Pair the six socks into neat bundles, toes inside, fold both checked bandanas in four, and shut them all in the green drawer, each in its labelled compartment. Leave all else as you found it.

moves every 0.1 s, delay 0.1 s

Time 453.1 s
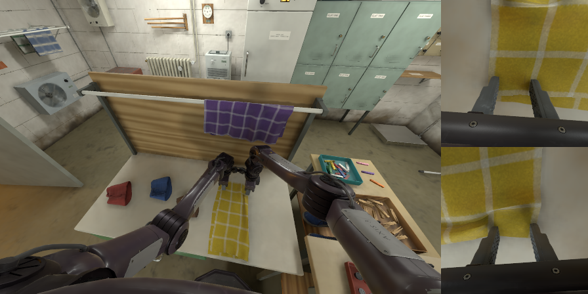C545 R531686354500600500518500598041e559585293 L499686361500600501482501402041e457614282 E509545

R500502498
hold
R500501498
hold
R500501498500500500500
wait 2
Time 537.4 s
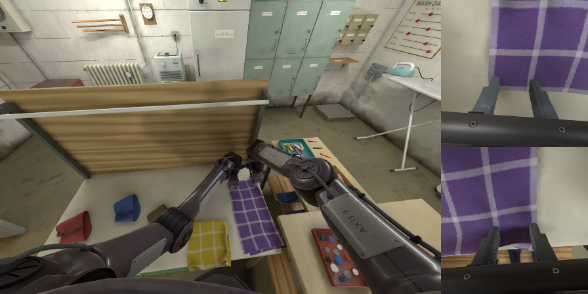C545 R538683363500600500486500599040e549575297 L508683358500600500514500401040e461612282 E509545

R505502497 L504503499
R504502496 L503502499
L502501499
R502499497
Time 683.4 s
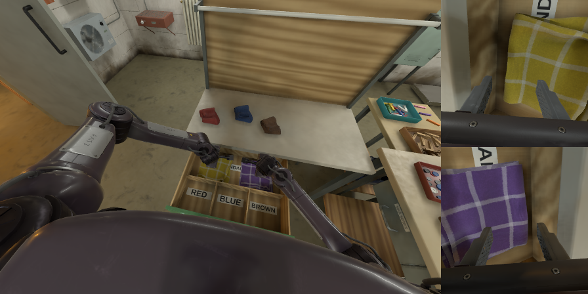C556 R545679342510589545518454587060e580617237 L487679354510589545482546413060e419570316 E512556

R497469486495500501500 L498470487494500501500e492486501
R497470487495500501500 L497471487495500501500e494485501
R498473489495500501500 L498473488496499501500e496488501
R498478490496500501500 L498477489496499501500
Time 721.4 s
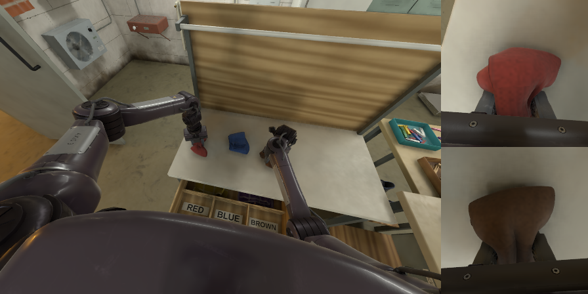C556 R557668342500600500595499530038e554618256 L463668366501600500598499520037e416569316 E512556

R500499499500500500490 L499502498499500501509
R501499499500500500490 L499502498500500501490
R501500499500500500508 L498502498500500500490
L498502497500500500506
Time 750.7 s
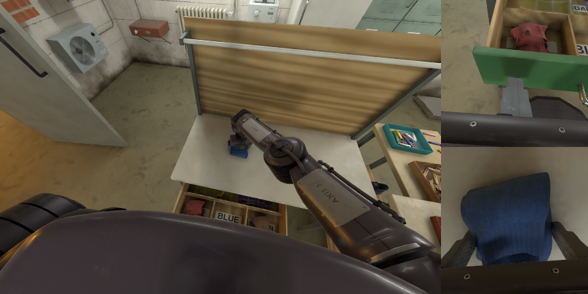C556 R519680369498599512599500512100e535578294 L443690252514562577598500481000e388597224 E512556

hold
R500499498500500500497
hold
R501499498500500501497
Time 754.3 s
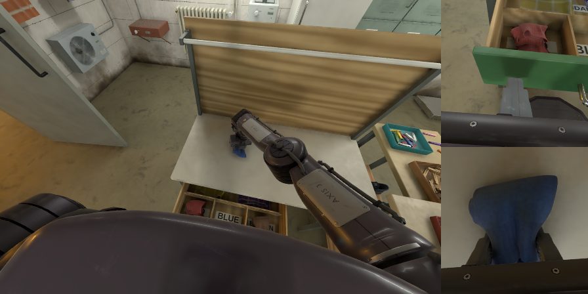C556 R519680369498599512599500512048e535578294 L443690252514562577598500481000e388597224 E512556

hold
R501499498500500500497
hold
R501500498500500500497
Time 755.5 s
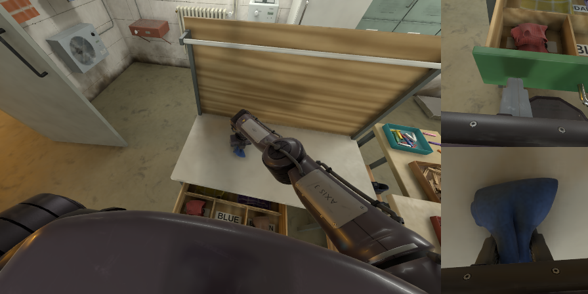C556 R519680369499599511599500512034e534578294 L443690252514562577598500481000e388597224 E512556

hold
R501500497500500501497
hold
R501500498500500500497
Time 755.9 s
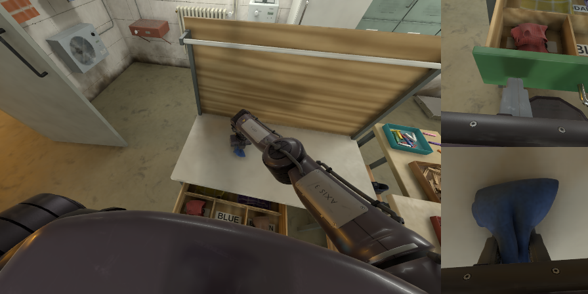C556 R519680369498599511599500512030e534578294 L443690252514562577598500481000e388597224 E512556

hold
hold
hold
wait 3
R502500495e514495505
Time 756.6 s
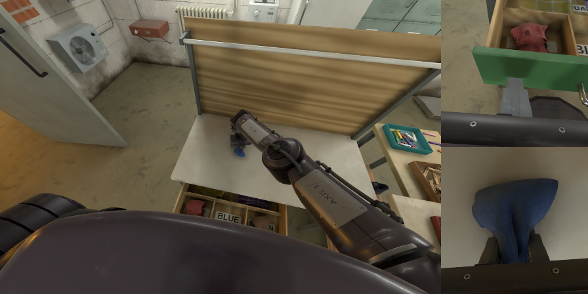C556 R519680369499599511599500512028e534578294 L443690252514562577598500481000e388597224 E512556

R502497495501500501500e526492508
R501493496
R501489497
R500487494
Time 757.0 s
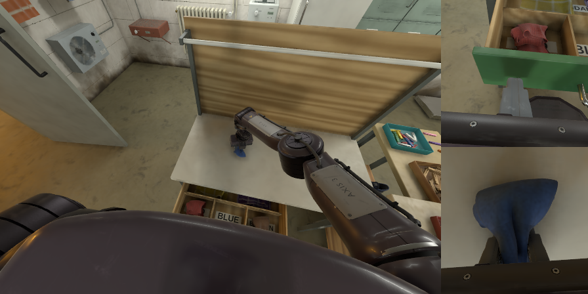C556 R519678367498599512599501512027e542575296 L443690252514562577598500481000e388597224 E512556

R499485491 L500500499
R499484488
R499484484500501500500
R498486480
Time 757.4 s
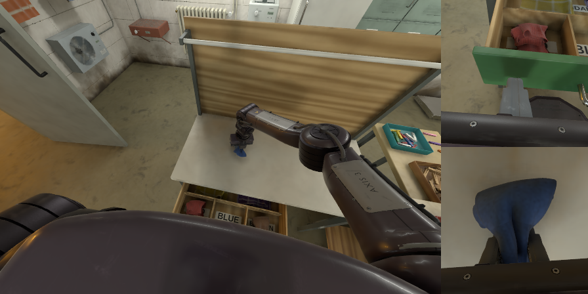C556 R519672364498599512599500512027e553570298 L443690252514562577598500481000e388597224 E512556

R497488476500501500500
R496492473
R496494471500502500500
R495497469
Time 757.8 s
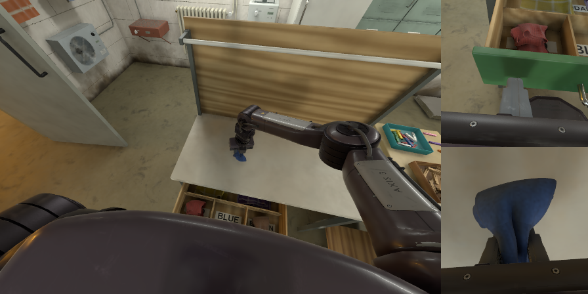C556 R517668353499599512599500511027e565568298 L443690252514562577598500481000e388597224 E512556

R495499467499501500500
R495499467499501500500e513500496
R495499467500502501500e512500496
R495499467500502501500e511501496
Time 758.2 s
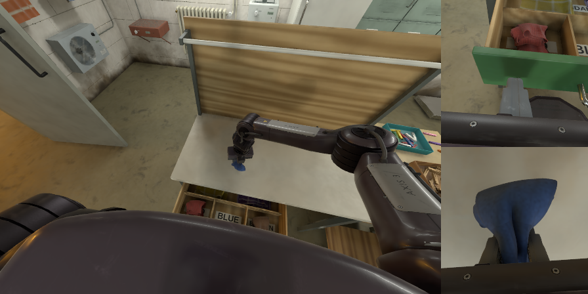C556 R515667340499599512600500508027e572568296 L443690252514562577598500481000e388597224 E512556

R495500467
R495500467500501500500
R494499467500502500500
R495500468
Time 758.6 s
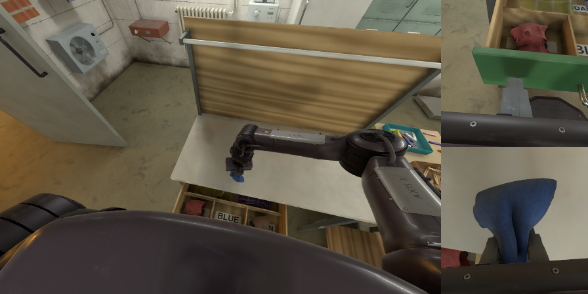C556 R512667325499599512600501506027e577569294 L443690252514562577598500481000e388597224 E512556

R495501468499502500500
R495502467
R494503468500501500500e499504499
R495505468500501500500
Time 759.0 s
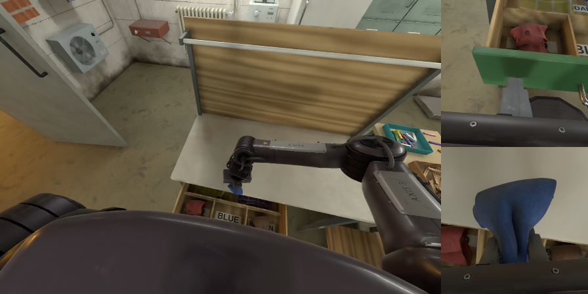C556 R510667313499599511600501504027e579572292 L443690252514562577598500481000e388597224 E512556

R495505468499502500500
R494505467
R494505468499501500500
R495506468
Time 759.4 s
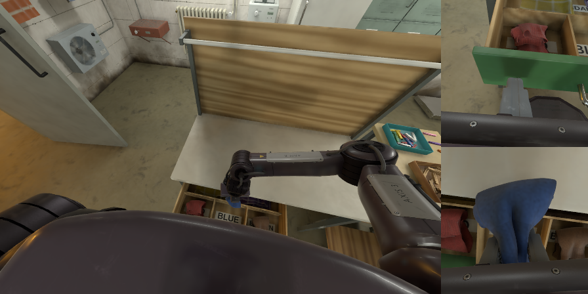C556 R507670298499599511600501501027e578576292 L443690252514562577598500481000e388597224 E512556

R495506470500502500500e497520492
R496509472e499527486
R497513476499501500500e499527484
R497516480499501500500e497521487
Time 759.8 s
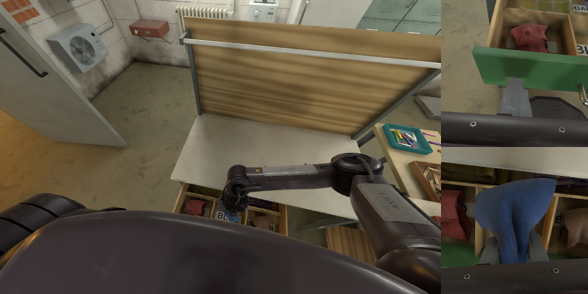C556 R505674285500599510600500499027e577584288 L443690253514562577598500481000e388597224 E512556

R497519484e496515491
R498521486500501500500e496511494
R498521488e497510494
R499521490e500514489
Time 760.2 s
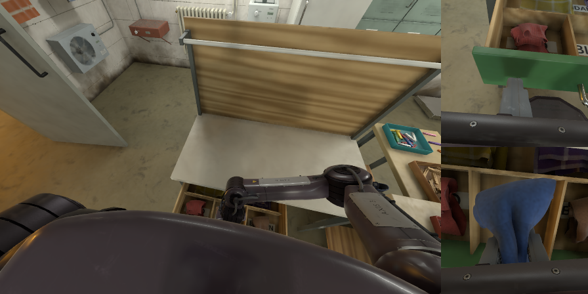C556 R504683279500600509600500498027e575592284 L443690253514562577598500481000e388597225 E512556

R500520493499500500500e503517484
R501518496e504516483
R500515498e504513485
R500511499e504510488
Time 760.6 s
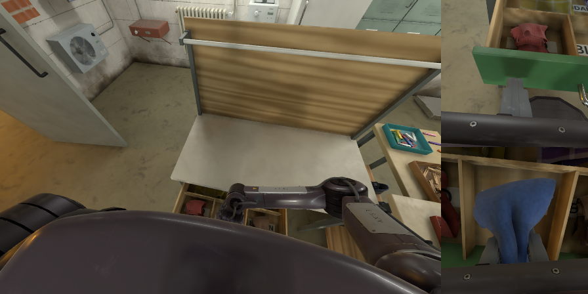C556 R503691277500600508600500497027e575598278 L443690253514562577598500481000e388597225 E512556

R500507499e503506492
R501503499e502503496
hold
hold
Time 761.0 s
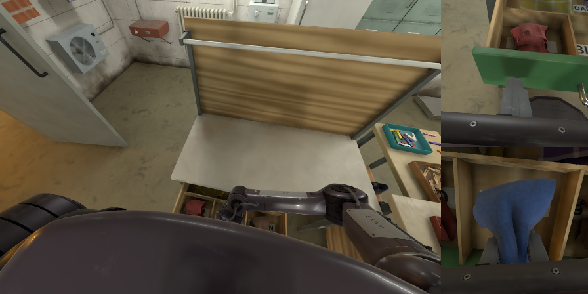C556 R504694277500600508600500497027e576602274 L443691253514562577598500481000e388597225 E512556

R500499499
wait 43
R500502499
R500504499
R500508499499501501500
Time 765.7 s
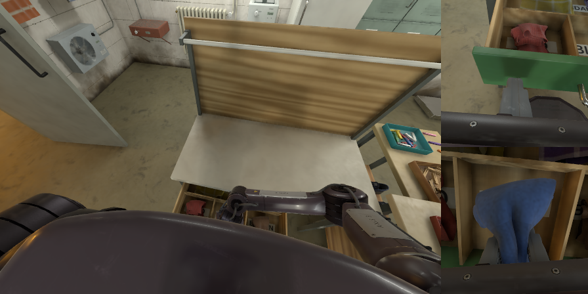C556 R503695276500600508600500498027e576602274 L443690253514562577598500481000e388597225 E512556

R500511500
R501514500499500500500
R500516500498500500500
R499516500498500500500
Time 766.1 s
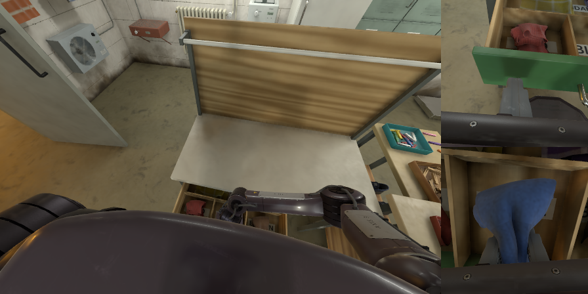C556 R503700277500600506600500497027e575603273 L443690253514562577598500481000e388597225 E512556

R500515500498500500500
R500512499e495501501
R500510499e496500502
R501509499
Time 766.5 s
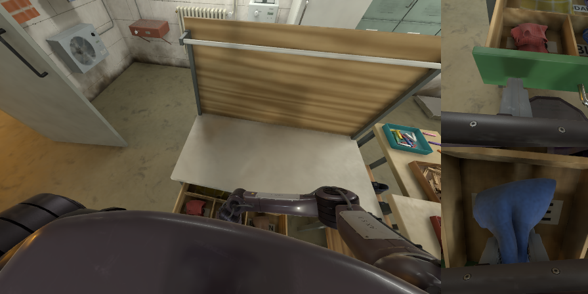C556 R503707277500600504600500497027e573604273 L443690253514562577598500481000e388597225 E512556

R501509499499500501500
R500508499
R500508500
R501507499
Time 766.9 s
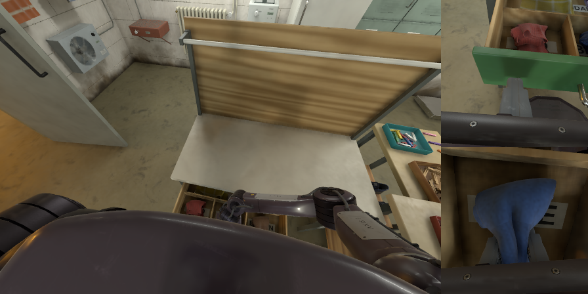C556 R503711277499600502600501497027e571605273 L443690253514562577598500481000e388597225 E512556

R501506499
R500504499500500500500
R500503499
R501502499
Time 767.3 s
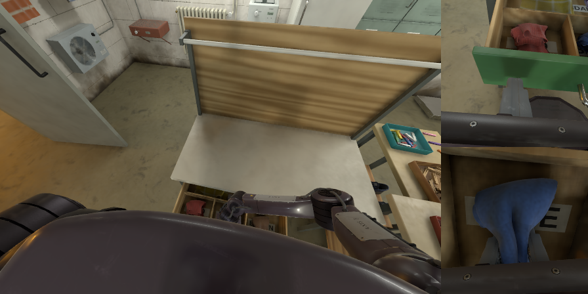C556 R503713277499600502600501497027e570606272 L443690253514562577598500481000e388597225 E512556

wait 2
R501500499500500500540
R501500499500500500540
R501501499500500500540
R501501499500500500540
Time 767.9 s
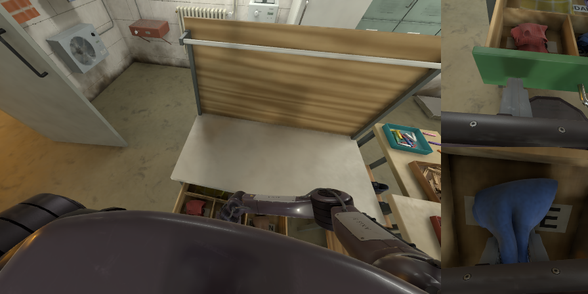C556 R503713277499600502600501497033e570606272 L443690253514562577598500481000e388597225 E512556

R501500499500500500540
R500499500500500500540
R500499500500500500540
R500499499500500500527
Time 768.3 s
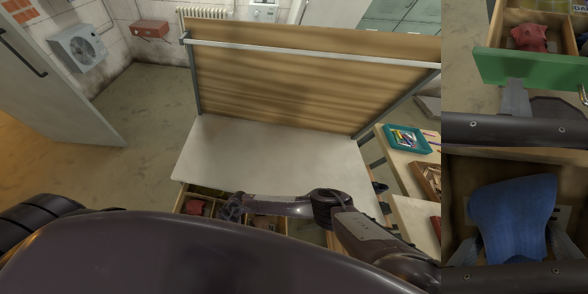C556 R503714277500600502600500497083e570606272 L443690253514562577598500481000e388597225 E512556

hold
hold
R501500499
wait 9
R500497499
R500493499
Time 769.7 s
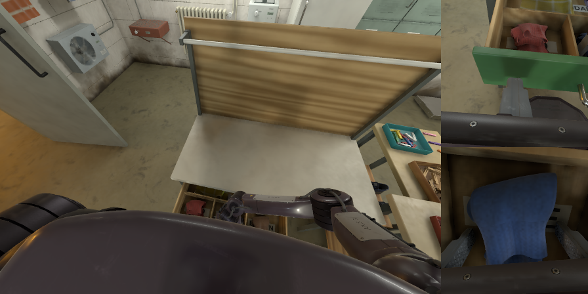C556 R503714277500600502600500497110e570606272 L443690253514562577598500481000e388597225 E512556

R501488500
R501484500
R501481499501500500500e506494504
R501478499e506494505
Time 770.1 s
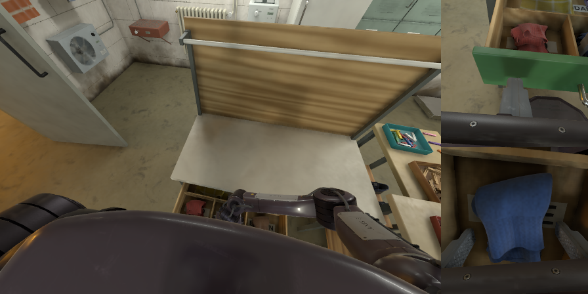C556 R503709277500600502600500497110e572605272 L443690253514562577598500481000e388597225 E512556

R501477499e506495503
R500476499e505496502
R500476498501501500500e503496502
R501477497502501499500
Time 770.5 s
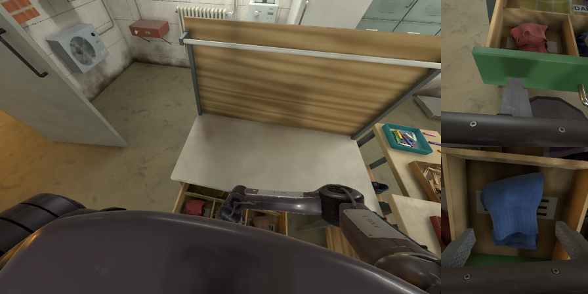C556 R503699277499600503600501497110e575602274 L443690253514562577598500481000e388597225 E512556

R501477496
R500478495501500500500
R500480496502501500500
R500483496
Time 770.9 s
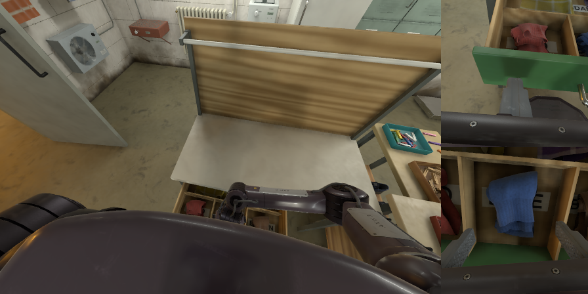C556 R503689276500600505600500496110e576601274 L443691253514562577598500481000e388597225 E512556

R500487497
R500492498
R500496498501500500500
hold
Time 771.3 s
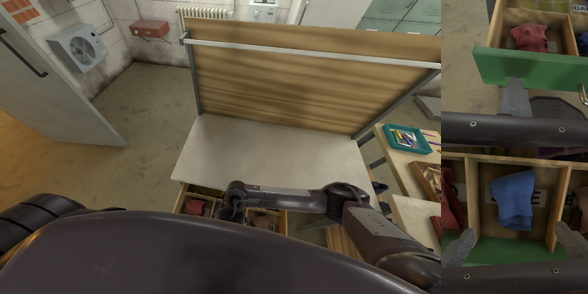C556 R503683275500600506600500495110e576601275 L443691253514562577598500481000e388597225 E512556

R501500498500500500500
R501500499
hold
R504498499 L500501500
R509495499501501500500 L501502500e501499496
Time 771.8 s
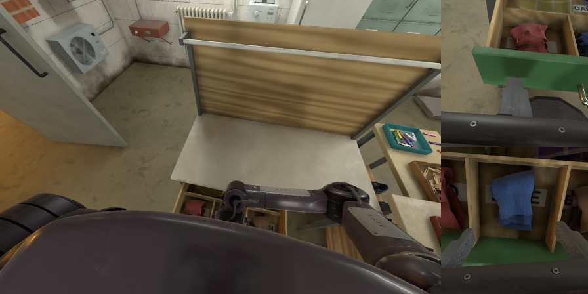C556 R503683275500600507600500495110e576601275 L443691253514562577598500481000e388597225 E512556

R516490498502501500500 L501504501e502499493
R523487498503501500500 L501507501e503500494
R528484498504502500500 L502508502e504502495
R532483498504502499500 L502508502e504502495
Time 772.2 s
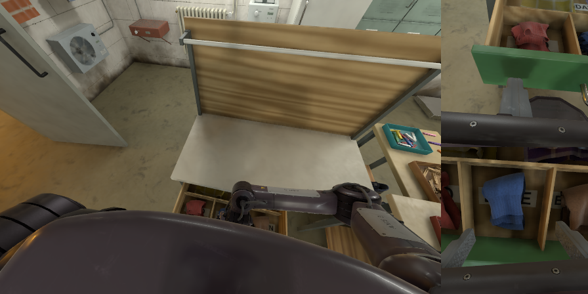C556 R508680274500600509600500494110e583599273 L443692253514562577598500481000e389597223 E512556

R535484498503501499500 L501507502e503501495
R536487499503501500500 L501506501500500499500e503501495
R536489500503501500500 L501504501e502500496
R537490500503501499500 L501503502e502499496
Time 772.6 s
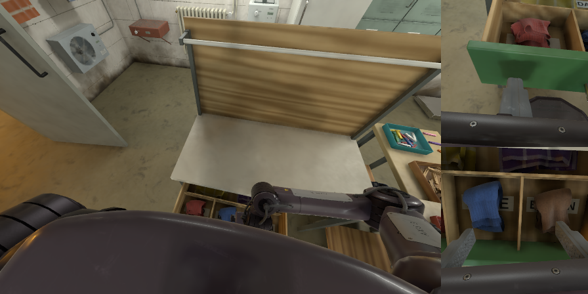C556 R524672274501599515600500492110e597592268 L443696255515561578598500481000e390598220 E512556

R537491500503500499500 L500502502e502499496
R537492500503500500500 L500502501e501499496
R537492500503501500500 L500502501
R536491500503501500500 L501502502
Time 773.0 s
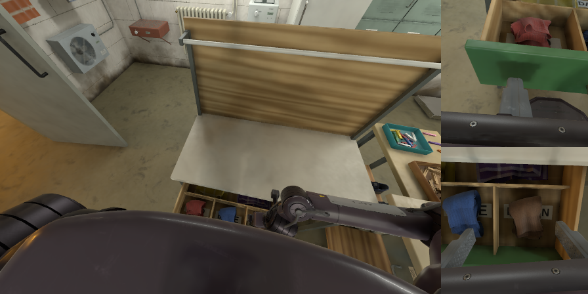C556 R540668275502598519600500491110e613580256 L443697256515561577598500481000e391597219 E512556

R532492501503500500500 L500502502
R527493501 L500502501
R519495500502500499500 L500501501
R512497500
